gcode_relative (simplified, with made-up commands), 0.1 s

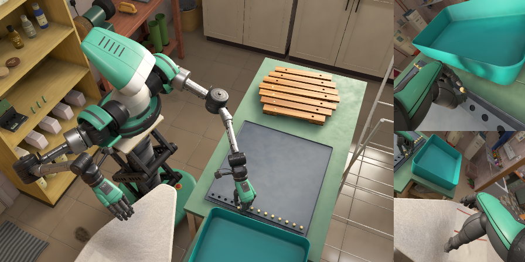R 346 -398 271, 0 0 -100, 100 0 0, 96, tips 15 -12 123, 21 106 124, 4 106 125, -12 107 122, -28 104 102. L 649 -48 36, -8 -18 -98, -92 39 0, 10, tips 15 -29 124, 15 -64 126, 6 -44 74, -10 -40 66, -22 -39 60. Base. Camera 1012 -689 1449, -42 48 -77, 80 60 -6

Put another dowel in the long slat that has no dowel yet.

T2 G91 G1 X0.0 Y0.0 Z0.0 A0.0 B0.0 C0.0 S9.5
